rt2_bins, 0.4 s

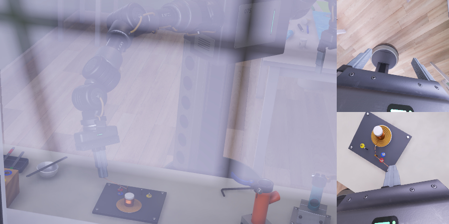R 454 -838 792, 42 -1 -91, -3 -100 0, 0. L 526 -43 999, 0 0 -100, 0 -100 0, 110. Camera 1580 -1496 1604, -72 55 -43, 58 81 8

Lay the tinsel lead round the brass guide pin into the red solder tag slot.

0 127 127 116 128 128 128 249 128 128 128 128 128 128 0
